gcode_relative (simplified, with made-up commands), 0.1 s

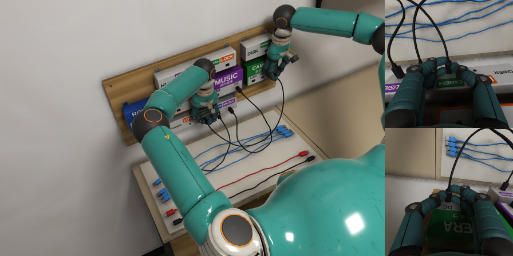R 582 -251 240, 9 -1 -100, -16 99 -2, 5, tips 0 -12 144, 12 10 146, -12 10 146. L 583 41 156, 10 1 -100, 16 99 2, 5, tips 0 11 144, 12 -11 146, -12 -11 146. Base. Camera -198 363 980, 66 -23 -71, -42 -90 -11

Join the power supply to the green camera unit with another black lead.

T1 G91 G1 X0.9 Y-0.1 Z0.3 A0.0 B0.0 C0.0 S0.0
T1 M100 (thumb) 0.0 -9.5 5.0
T1 M100 (index) 0.0 8.4 3.5
T1 M100 (middle) 0.0 8.5 3.5
T2 G91 G1 X0.1 Y0.7 Z0.5 A0.0 B0.0 C0.0 S0.0
T2 M100 (thumb) 0.0 9.5 5.5
T2 M100 (index) 0.0 -8.5 3.5
T2 M100 (middle) 0.0 -8.0 3.5
